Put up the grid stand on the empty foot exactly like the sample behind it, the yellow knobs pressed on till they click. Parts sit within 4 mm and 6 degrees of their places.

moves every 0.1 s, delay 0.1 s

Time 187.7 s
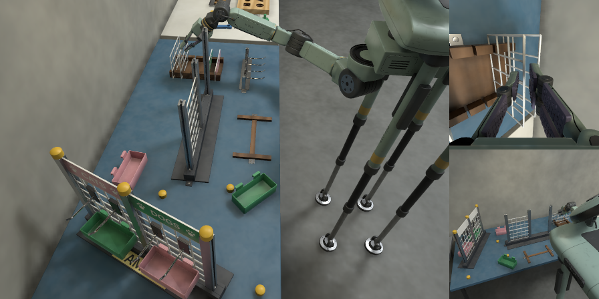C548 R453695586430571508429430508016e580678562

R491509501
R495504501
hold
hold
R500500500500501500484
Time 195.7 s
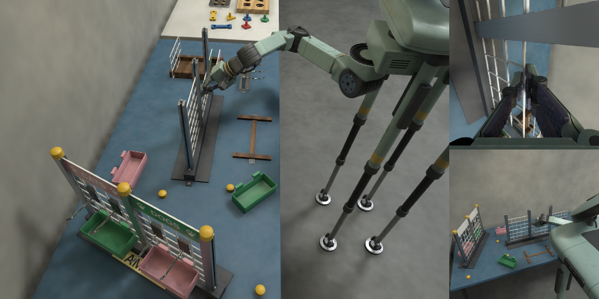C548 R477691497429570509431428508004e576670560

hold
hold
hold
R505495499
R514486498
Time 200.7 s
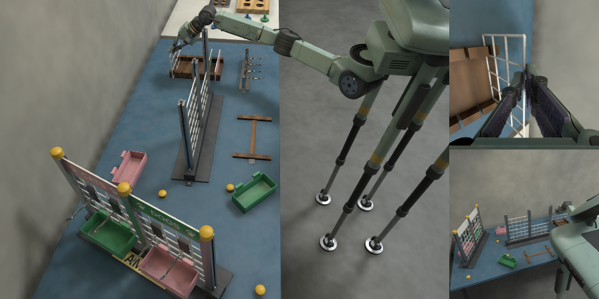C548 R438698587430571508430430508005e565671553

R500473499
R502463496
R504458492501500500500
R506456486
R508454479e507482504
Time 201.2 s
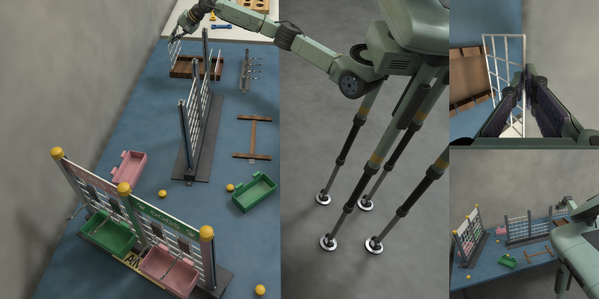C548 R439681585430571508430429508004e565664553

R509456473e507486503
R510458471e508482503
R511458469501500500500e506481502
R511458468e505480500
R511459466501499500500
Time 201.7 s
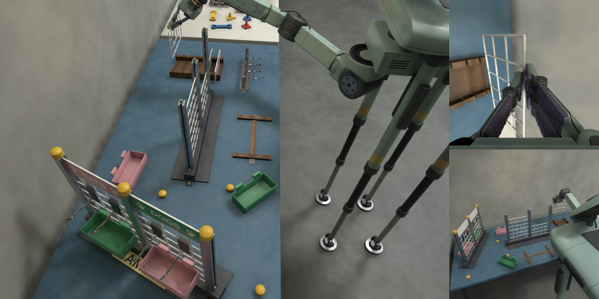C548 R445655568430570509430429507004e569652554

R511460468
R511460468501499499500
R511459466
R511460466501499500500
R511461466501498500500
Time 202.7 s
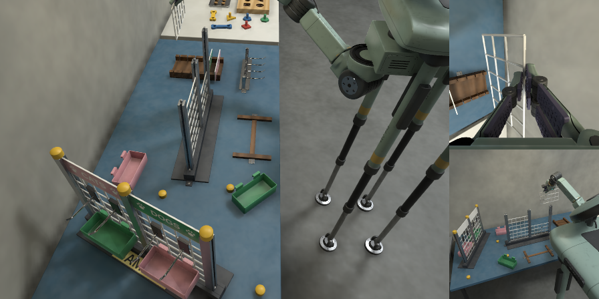C548 R458614530430570510429429502004e569627544

R518476459e493491488
R521483456501500500500e498489491
R524489454500501500500e501489493
R526498454500502500500
R526505457500502499500
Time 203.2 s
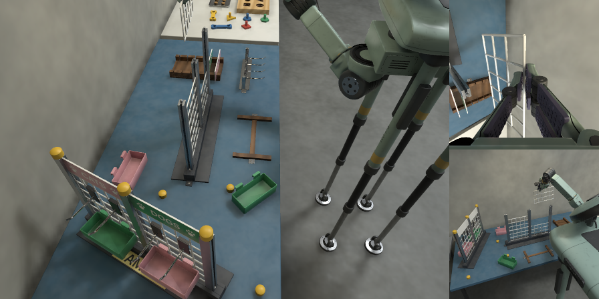C548 R470606506429570512430429502004e568622540

R521510467500502499500
R515513477499501500500
R508510489
R503504497
R500500500500500499500
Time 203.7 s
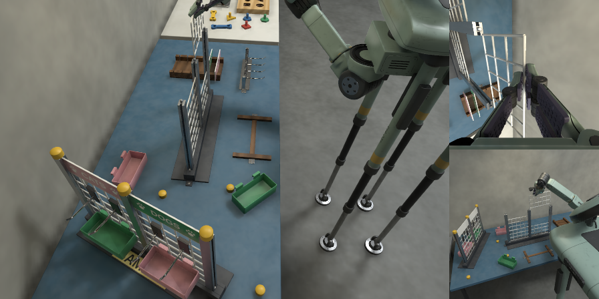C548 R476611496430570513430429504004e569622541

hold
hold
R501503499501500501500
R501507498502500501500
R501509499
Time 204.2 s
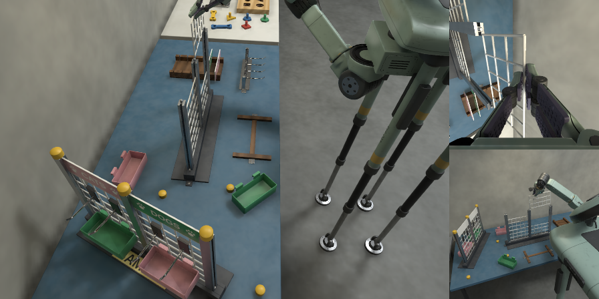C548 R477611495430570513430429503004e569622541

R500507499
R500504498
R500502497
R500502500497500500500
R501503504495500501500
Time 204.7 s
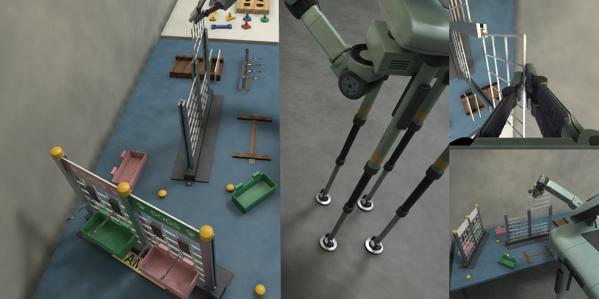C548 R477615494430570513430429504004e569624542

R501505506495500501500
R501505505496500500500
R500503502
hold
hold
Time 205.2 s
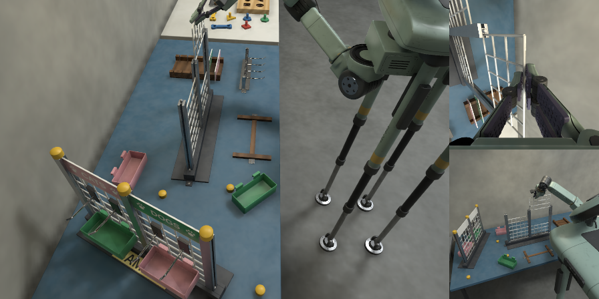C548 R477617496429570508430429508004e570627545

hold
R501511501
R501525502e500518511
R500537503
R499543501
R500547500
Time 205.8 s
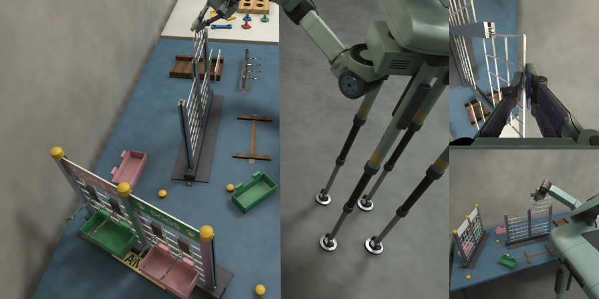C548 R477626497429570509431428508004e570633548

R500548500
R500547500
R500545500e503528511
R501539500
R500529500
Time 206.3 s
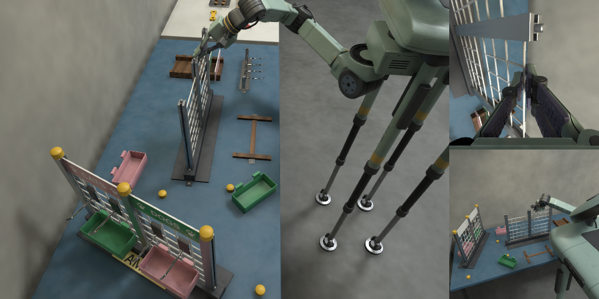C548 R477654497429570508431428508004e572649556

R501516500
R501507500
hold
hold
hold
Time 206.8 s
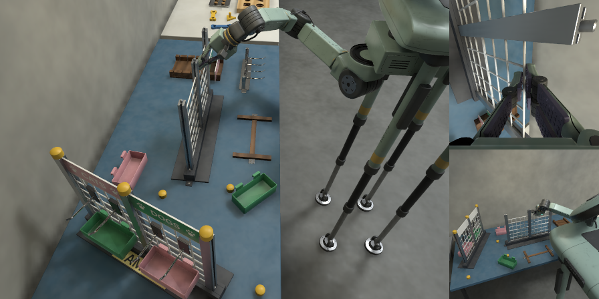C548 R477659497429570508431428508004e573652557

R499501500500500500510
hold
hold
hold
hold
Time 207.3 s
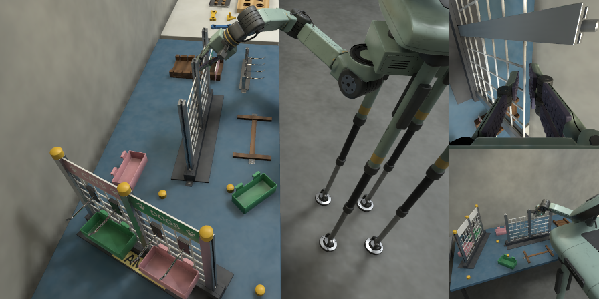C548 R477660497429570508431428508016e573652557

hold
R505495499
R515486498
R521482501500499499504
R522486506499499498500
R521495516497498495500
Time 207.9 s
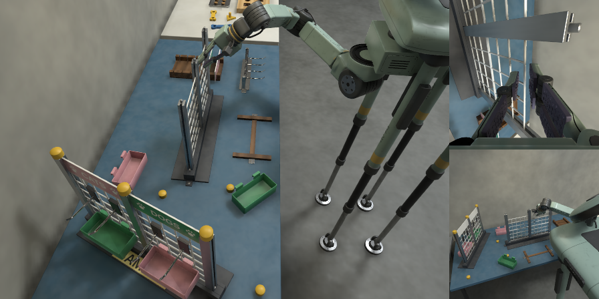C548 R482655497429570508430429508016e575649558

R525502527495497491500
R528509538493495487500
R529515543491495486500e528525516
R526520545490495486500e527529514
R522524544490496486500e522528510
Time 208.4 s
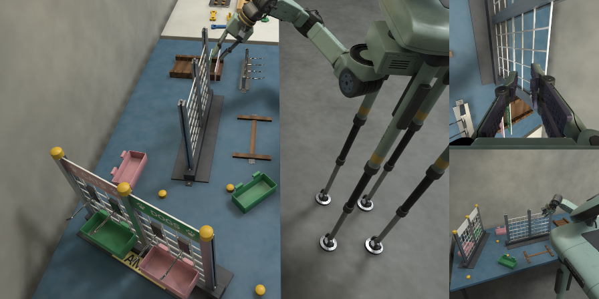C548 R496657512442581496419442510020e588656565

R518524539491497487500
R513522532492498489500e515515506
R508515521495498493500e512504504
R503507509e508499502
R501502502500500499500
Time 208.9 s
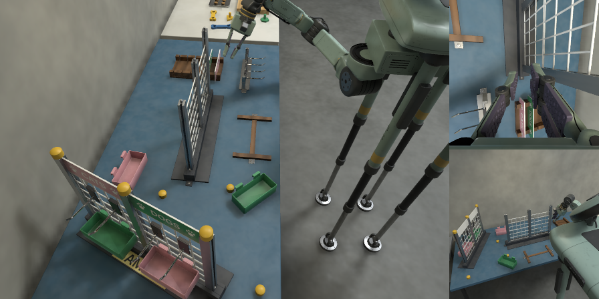C548 R505668530459589479409461512020e598667569

hold
hold
B501498500
B505492500
B511482500
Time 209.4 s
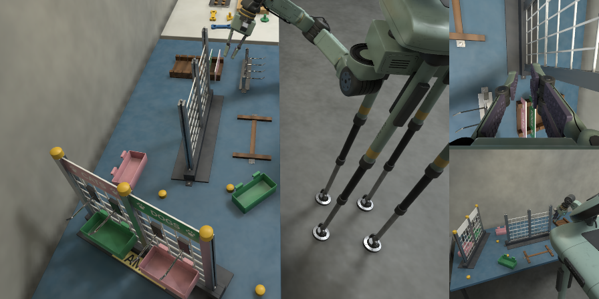C548 R505668531460589479408462512020e599666569

B516474500
B519468500
B521465500
B521464500
B520467500
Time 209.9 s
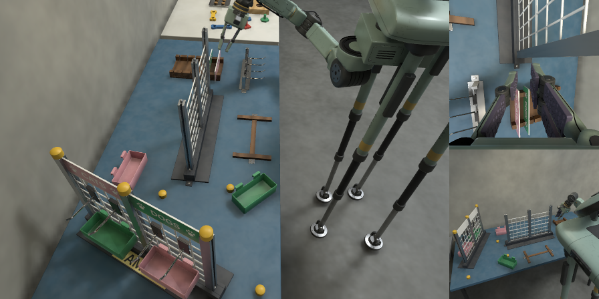C548 R498668546460589479408462512020e592666584

B517472500
B513479500
B508488500
hold
hold
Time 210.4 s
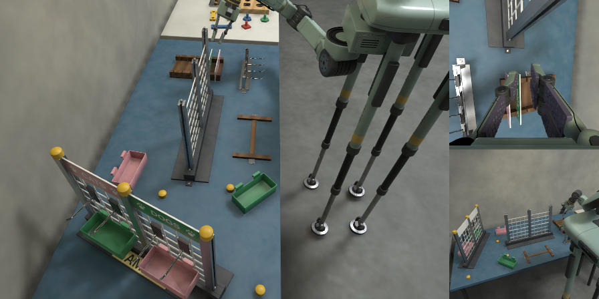C548 R492669561460589479408462512020e585666599

hold
hold
hold
hold
R499510508498499496500
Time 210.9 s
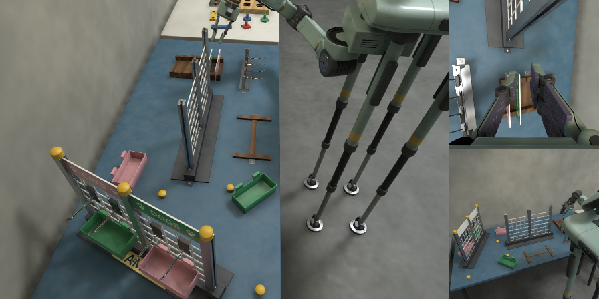C548 R492669560460589479408462512020e586666598

R498522517495499492500
R497532524492499489500e504504501
R497537528491498488500e501503500
R498540530491498487500e499501500
R497543528491498488500e496500499
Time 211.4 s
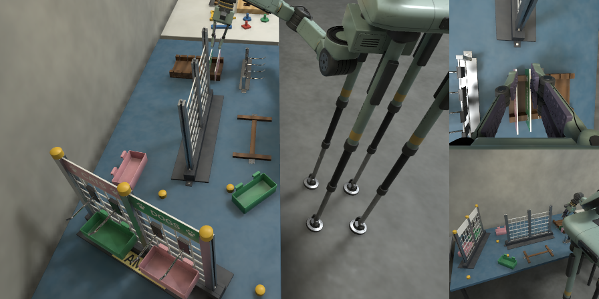C548 R491685573479591465402482513020e585668598

R497542526493499489500e490507497
R498539522494498490500e486512495
R499537516495499493500e488515496
R499529510497499496500e493512497
R500516505e497506499
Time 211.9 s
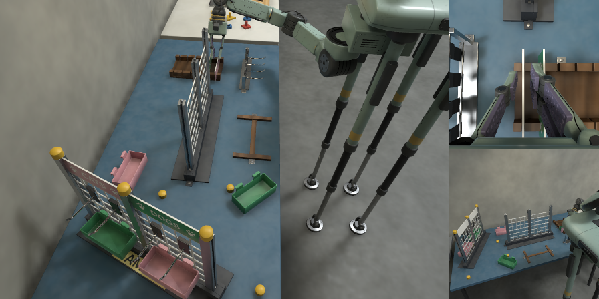C548 R490706583494589454401499512020e580674597

R500504501501500499500
R500500500
hold
R500502500
R500511500
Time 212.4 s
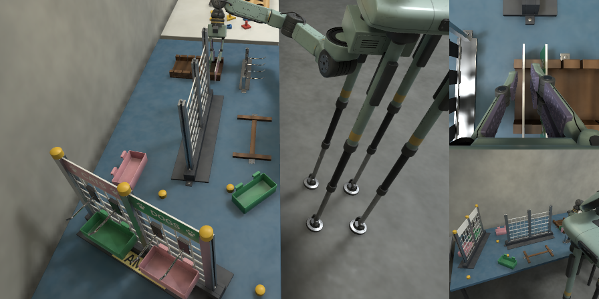C548 R490707583495589455401500512020e579674596

R500520500
R500524500500500501500
R500521500
R501515500
R500508500
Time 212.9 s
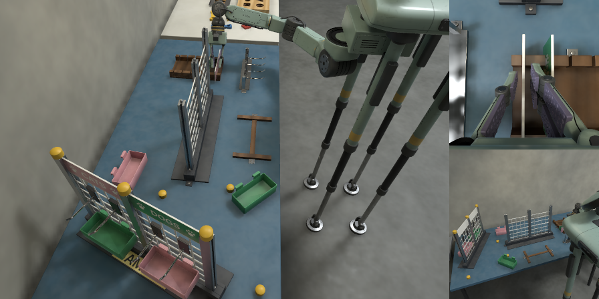C548 R490717583494589455401499511020e581679596

hold
hold
R500500500500500500480
hold
hold
hold
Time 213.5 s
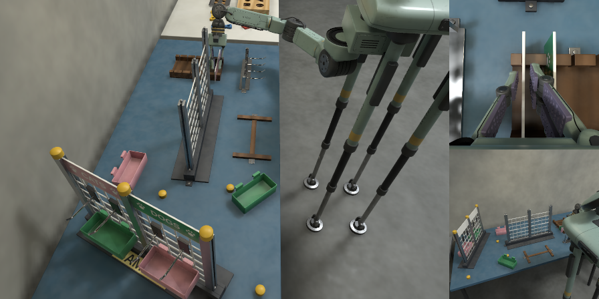C548 R490718583494589455401499511015e581680596

hold
hold
hold
hold
R500497501
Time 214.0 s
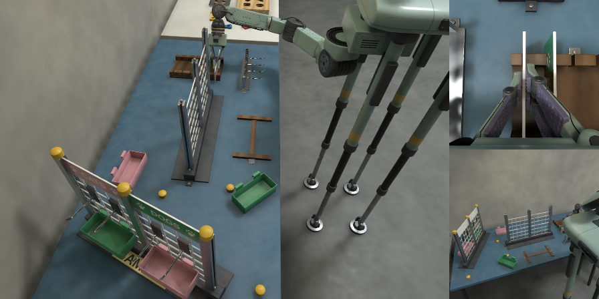C548 R490718583494589455401499512003e581680596

R500486501
R500474499
R502472494
R504475487501501500500
R506474476501502500500
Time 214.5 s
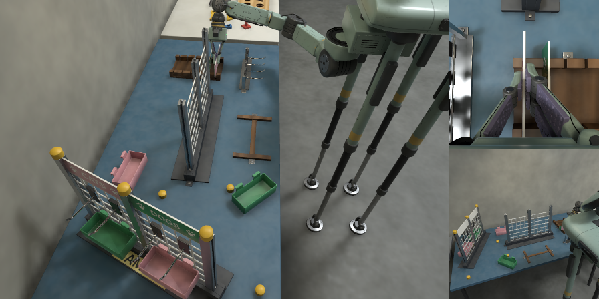C548 R490708582494589456401499512003e581675597

R508470466502503500500
R509469460502503500500
R509468457501503500500
R509467457501503500500
R508466457501503500500
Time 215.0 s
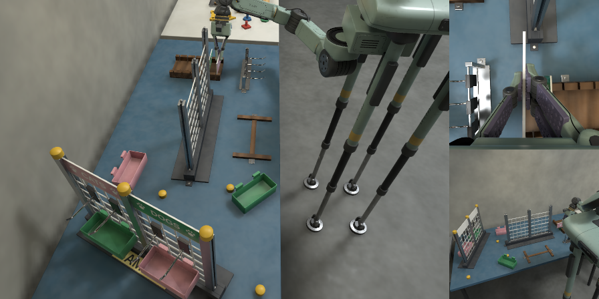C548 R494694565491591459401498517003e584669598

R507466458501503500500
R506465457500503500500
R505465458500502500500
R503463458500502500500
R502463459
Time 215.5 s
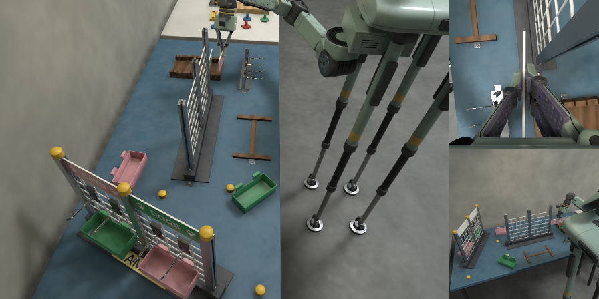C548 R497675542489592462403497522003e580658596

R500463460499501499500
R498463461
R496464460499500499500
R495465458499500499500
R493467458
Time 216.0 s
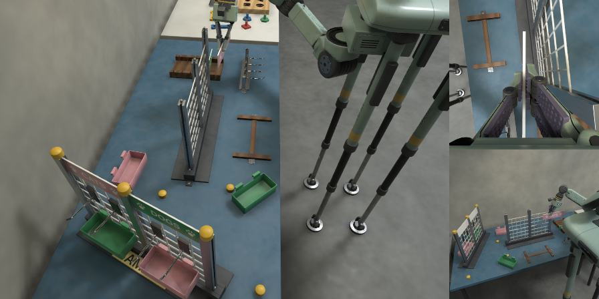C548 R497655520490592461403499524003e568643589

R490468458499499500500
R488470457499499500500
R487472454499498500500
R485476454499498500500
R483478452499498500500
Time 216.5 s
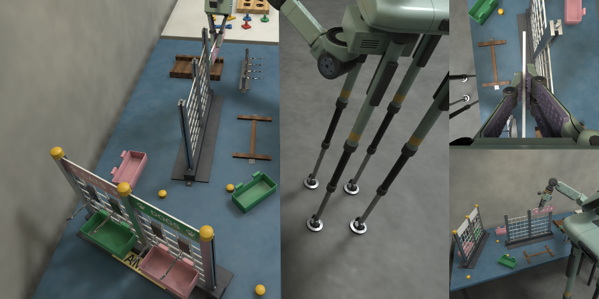C548 R491638497492591461402501522003e554629573

R482481453500498500500
R482483452500498501500e470493454
R481485452500497501500e472496452
R479489451500497501500e477493448
R479492451500497501500
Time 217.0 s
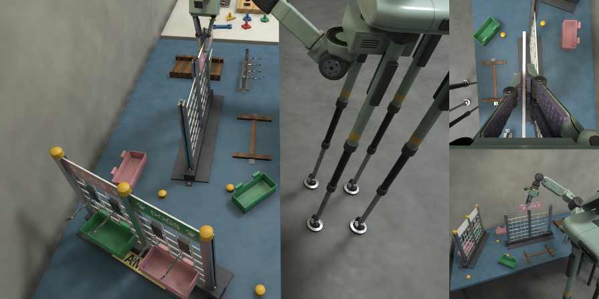C548 R481628471494591460402501517003e538622549

R480496453500497502500
R480501456500497501500
R485510468
R490515480500499501500
R494511492
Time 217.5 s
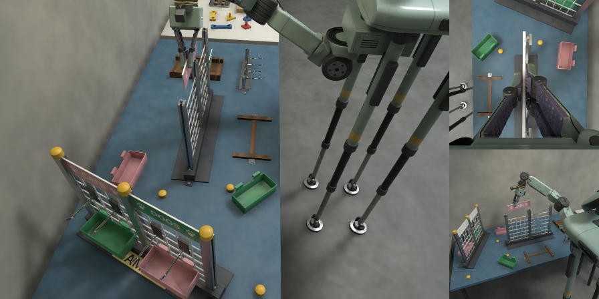C548 R471627447496592460401501512003e530620522

R498504498500500501500
hold
hold
R499503500501500500500
R499507499502500499500
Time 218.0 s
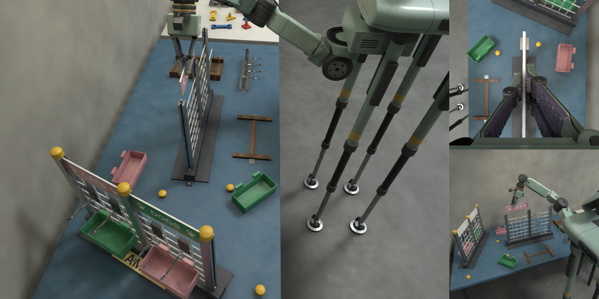C548 R470630445495592460401500512003e530621522

R499509499
R500508500501500500500
R500505499
R499503497499500500500
R499503497497500500500
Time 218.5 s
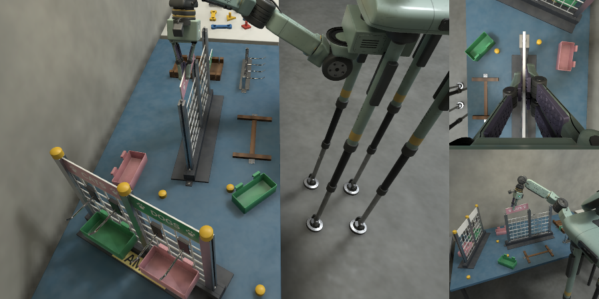C548 R470634445496592462401500512003e529622522

R500504500495500501500
R501505503495500501500
R500505503496500500500
R500503501
hold
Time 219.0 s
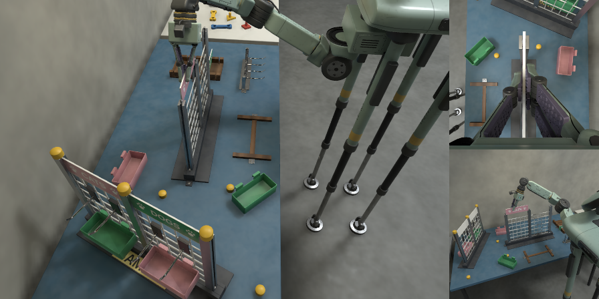C548 R470636445495590456401500512003e528626528

hold
hold
hold
R500512501
R501523502
R500528502499500500500
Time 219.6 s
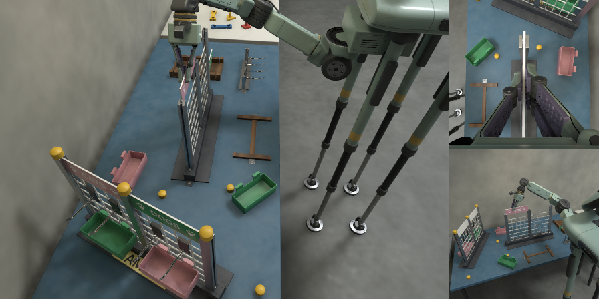C548 R470638445495589456401500512003e528627529

R500525502
R500516501
R500508500500500500514
hold
hold
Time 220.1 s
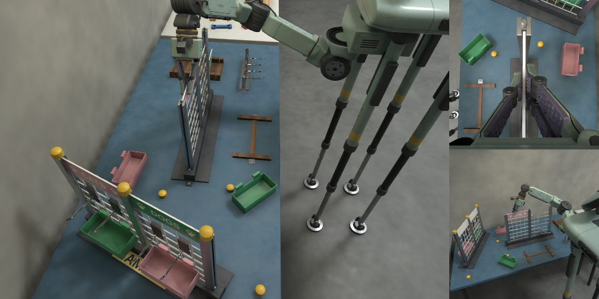C548 R470648445495589455401500512006e527632535

hold
R500498500
R500486500
R500475500
R499473502
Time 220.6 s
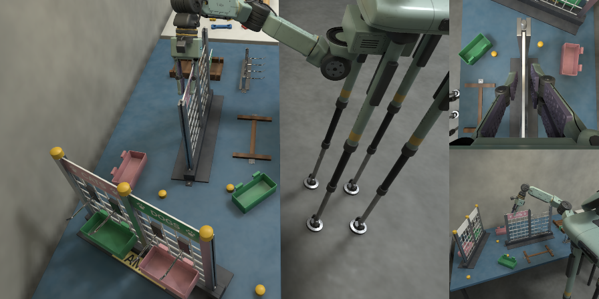C548 R470646446495589455401500512020e527631534

R496478508
R491483520
R487487532499500500500
R485491543499499500500
R484495549499499500500
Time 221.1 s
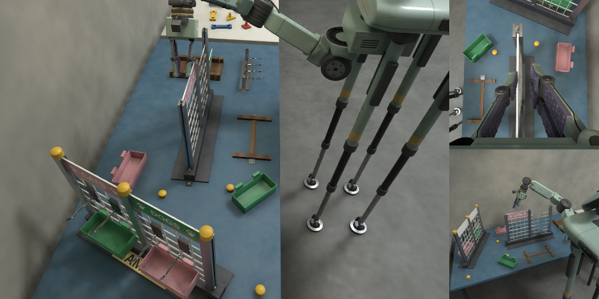C548 R466635453495589454401500511020e529627532

R485499551499499500500
R486503553499499501500
R488508552
R490513550
R492517551500500500500
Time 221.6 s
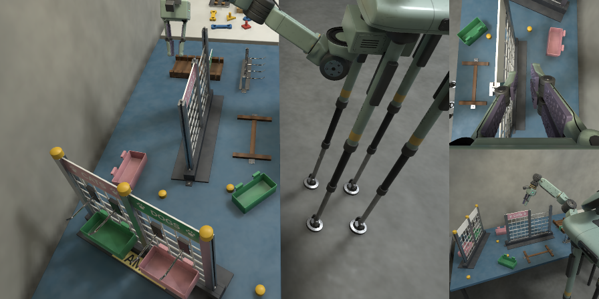C548 R459635481495588452400499510020e532629543

R495520550
R498522549
R500524547
R501527547500500500500
R502528547
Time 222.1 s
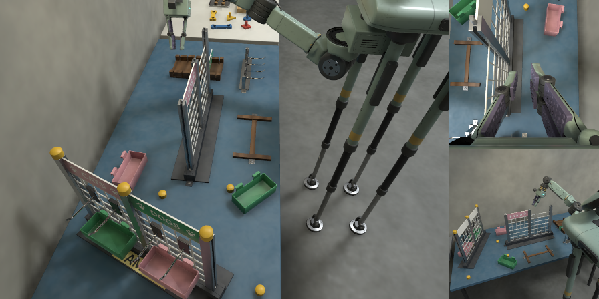C548 R457648510495588452400499510020e538639562

R504529545
R506530544
R507531544
R508531543
R510531542501501500500
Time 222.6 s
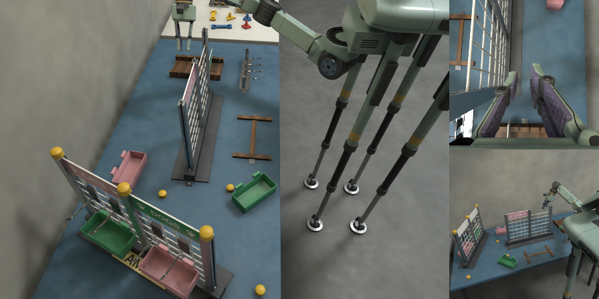C548 R460662532495587452400499510020e544647573

R511531541
R512532542501500499500
R513532541501500499500
R514532540
R515532541
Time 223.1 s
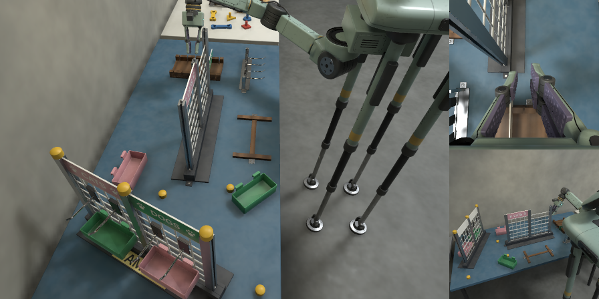C548 R466679554495588453401499510020e554657583

R515533540501500499500
R515533539502501499500
R516533539
R516533536
R513528529
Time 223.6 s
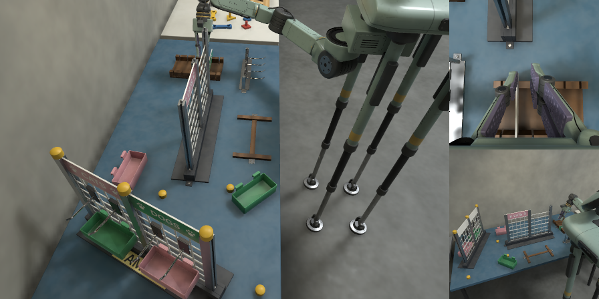C548 R475697575495589454401500511020e564666590

R510523521501500500500
R505512511
R502504504
hold
hold
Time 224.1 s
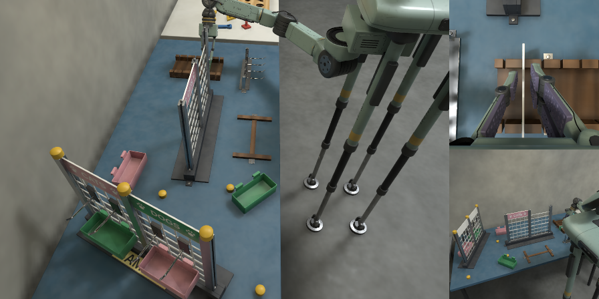C548 R479707585495589455401500512020e569671593

hold
hold
R499499499
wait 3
R501511500
R501522500
